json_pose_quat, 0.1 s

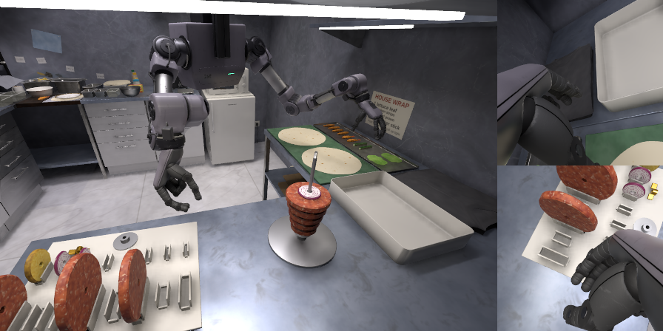R 583 -420 231, 54 39 -75, -33 -72 -61, 26, tips 15 26 124, 22 68 125, 5 67 125, -11 40 66, -27 37 59. L 592 424 207, 0 0 -100, -100 0 0, 96, tips 15 12 123, 26 -105 124, 5 -106 125, -16 -106 122, -40 -102 103. Base. Camera 1020 -592 590, -67 55 -50, 63 78 1
{"right": {"position": [0.583, -0.420, 0.231], "rotation": [0.276, -0.901, 0.253, -0.221], "gripper": 0.026, "thumb": [0.015, 0.026, 0.124], "index": [0.022, 0.068, 0.125], "middle": [0.005, 0.067, 0.125], "ring": [-0.011, 0.040, 0.066], "little": [-0.027, 0.037, 0.059]}, "left": {"position": [0.592, 0.424, 0.207], "rotation": [0.000, 0.707, -0.707, 0.001], "gripper": 0.096, "thumb": [0.015, 0.012, 0.123], "index": [0.026, -0.105, 0.124], "middle": [0.005, -0.106, 0.125], "ring": [-0.016, -0.106, 0.122], "little": [-0.040, -0.102, 0.103]}, "base": [0.000, 0.000, 0.000]}

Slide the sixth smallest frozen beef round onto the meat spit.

{"right": {"position": [0.565, -0.471, 0.227], "rotation": [0.213, -0.915, 0.259, -0.223], "gripper": 0.027, "index": [0.022, 0.067, 0.125], "middle": [0.005, 0.068, 0.125], "little": [-0.027, 0.038, 0.059]}}
